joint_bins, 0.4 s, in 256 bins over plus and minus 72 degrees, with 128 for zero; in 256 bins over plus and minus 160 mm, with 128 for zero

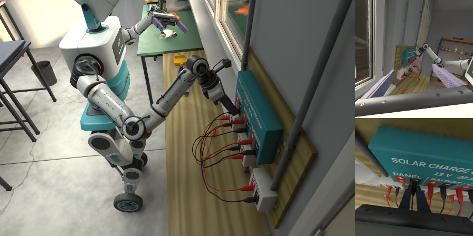R joints 59 41 -30 93 49 -97 22, 625 -321 319, 54 3 -84, 5 -100 0, 16. L joints 1 54 22 128 -56 58 -21, 396 176 457, 38 -92 -7, -87 -38 32, 128. Torso joints 387. Base. Camera 446 -1023 948, -5 73 -68, 100 0 -7

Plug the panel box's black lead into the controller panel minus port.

128 128 128 128 128 128 128 62 128 128 128 128 128 128 128 255 128 128 128 128
